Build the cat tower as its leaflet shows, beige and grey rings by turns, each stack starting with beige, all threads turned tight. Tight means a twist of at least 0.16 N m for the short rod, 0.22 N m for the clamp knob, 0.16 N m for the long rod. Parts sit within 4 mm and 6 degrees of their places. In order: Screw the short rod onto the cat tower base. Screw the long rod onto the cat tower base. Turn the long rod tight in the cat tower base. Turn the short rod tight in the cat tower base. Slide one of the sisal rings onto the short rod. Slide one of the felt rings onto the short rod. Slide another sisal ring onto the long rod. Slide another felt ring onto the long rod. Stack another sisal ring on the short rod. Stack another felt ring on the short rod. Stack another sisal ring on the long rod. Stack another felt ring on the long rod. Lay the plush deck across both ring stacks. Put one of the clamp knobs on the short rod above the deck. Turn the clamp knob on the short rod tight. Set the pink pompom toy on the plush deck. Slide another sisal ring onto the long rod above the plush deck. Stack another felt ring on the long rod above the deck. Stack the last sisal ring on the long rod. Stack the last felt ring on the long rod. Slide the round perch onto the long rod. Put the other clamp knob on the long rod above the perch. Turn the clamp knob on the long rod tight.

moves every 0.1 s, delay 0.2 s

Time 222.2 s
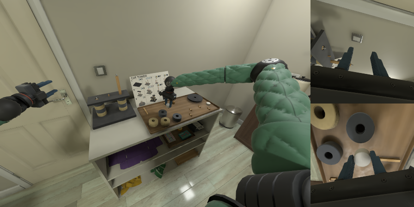C535 R535632436500600500438500578039e634538365 L359560385506500600500400500044e311580214 E478534

R539519507501514500500e510511494
R524521504501509500500e500509501
R510521501
R502517500
R500513499
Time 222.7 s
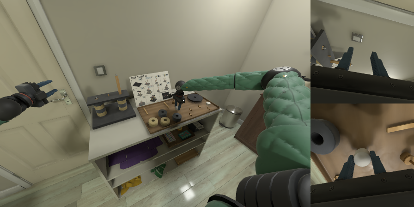C535 R552643440499600500456500590039e641542360 L359560385506500600500400500044e311580214 E478534

R500507498
hold
hold
hold
hold
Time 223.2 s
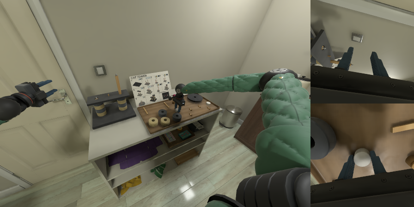C535 R552647439500600500455499590039e641544360 L359560385506500600500400500044e311580214 E478534

hold
R499498499
R498498499
R497499499
hold
R500498499
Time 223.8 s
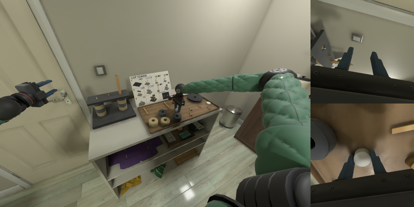C535 R552647440500600500455499590039e640544361 L359560385506500600500400500044e311580214 E478534

hold
R500498499500500500515
hold
hold
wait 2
R500493499
